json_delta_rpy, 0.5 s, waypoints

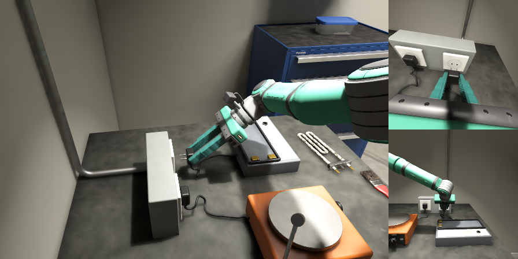R 691 -210 81, 76 0 -64, 0 -100 0, 35. Camera 793 417 603, -14 -82 -56, -99 17 0

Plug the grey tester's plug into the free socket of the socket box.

{"arm": {"position": {"x": 23.2, "y": 0.5, "z": -1.4}, "rotation": {"roll": 0.1, "pitch": 0.0, "yaw": 0.0}, "grip": 0.19}}
